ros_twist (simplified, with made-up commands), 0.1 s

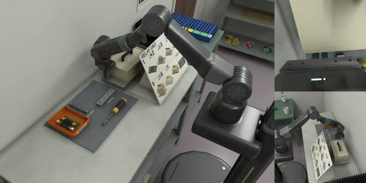R 732 21 42, 0 -7 -100, -100 2 0, 7. Base. Camera 74 901 934, 34 -66 -68, -87 -50 5

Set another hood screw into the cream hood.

twist: {linear: {x: -0.002, y: -0.002, z: 0.003}, angular: {x: 0.00, y: 0.00, z: 0.00}}
gripper: {position: 0.019}
cmd_vel: {linear: {x: 0.000, y: 0.000}, angular: {z: 0.00}}
